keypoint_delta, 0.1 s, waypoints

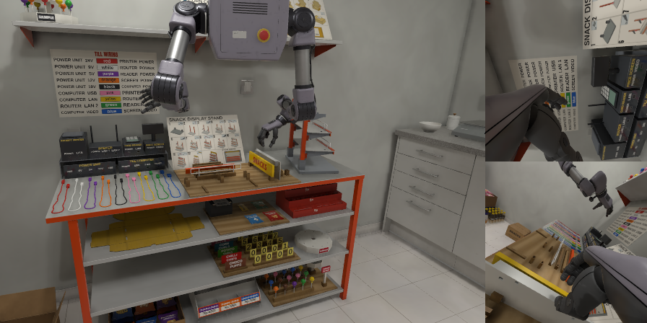R 137 401 1623, -16 98 -8, -93 -18 -31, 28, tips 15 25 124, 22 68 125, 5 68 125, -11 40 66, -27 38 59. L -452 201 1485, -86 51 -6, 20 21 -96, 96, tips 15 12 123, 26 -105 124, 5 -106 125, -16 -106 122, -40 -102 103. Base. Camera 555, 1 29 96, 100 -2 0

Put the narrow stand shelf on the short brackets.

R500515481492500503502500501t500500500i500500500m500500500r500500500l500499500 L500498500500502500501502500 B500500500
